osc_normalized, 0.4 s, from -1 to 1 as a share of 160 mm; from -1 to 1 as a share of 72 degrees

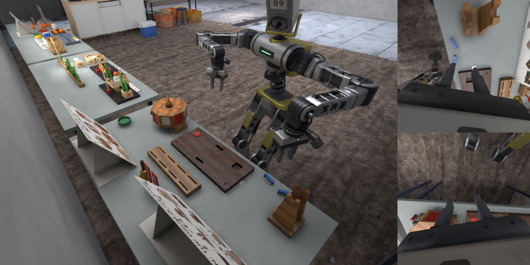R 343 -104 210, 0 0 -100, -54 84 0, 50. L 404 522 237, 0 0 -100, 99 -11 0, 38. Base. Camera 906 890 800, -32 -71 -63, -91 42 -1

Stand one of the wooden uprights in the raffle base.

[0.000, 0.000, 0.000, 0.000, 0.000, 0.000, 0.09, -0.022, 0.534, -0.043, -0.002, 0.000, 0.240, 0.30, 0.000, 0.000, 0.000]
